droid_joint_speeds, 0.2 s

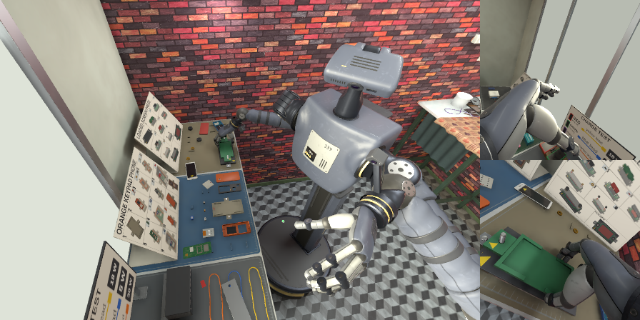R joints -45 14 60 113 59 -59 -21, 177 -568 884, 3 2 -100, 91 -42 2, 68, tips 14 4 124, 23 87 125, 6 87 125, -10 43 56, -22 42 51. L joints 73 68 -33 143 -142 88 -60, 483 245 1409, 80 -46 -38, -58 -73 -35, 96, tips 15 12 123, 21 -106 124, 4 -106 125, -13 -107 122, -28 -104 102. Torso joints 799. Base. Camera 678 314 1805, -40 -57 -72, -83 56 1

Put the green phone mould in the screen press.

[0.00, -0.02, -0.01, 0.00, 0.00, 0.01, -0.01, 0.44, 0.000, 0.000, 0.000, 0.000, 0.000, 0.000, 0.000, 0.000, 0.000, 0.000, 0.000, 0.000, 0.000, 0.000, 0.000, 0.00, 0.00, 0.00, 0.00, 0.00, 0.00, 0.00, 0.00, 0.000, 0.000, 0.000, 0.000, 0.000, 0.000, 0.000, 0.000, 0.000, 0.000, 0.000, 0.000, 0.000, 0.000, 0.000, 0.000, 0.000, 0.000, 0.00]
